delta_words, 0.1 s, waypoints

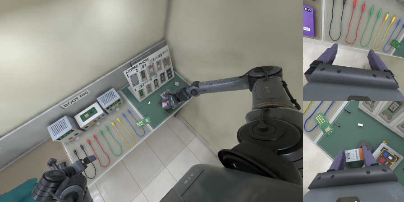R 102 810 334, -55 83 0, 3 2 100, 53. L -341 663 -70, 0 99 16, 71 -11 70, 94. Base. Head -40 66. Camera 890, 0 91 41, 100 0 0

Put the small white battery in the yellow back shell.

R right 13 away 12 ccw 9 close 2 L up 1 B500500500 E501500
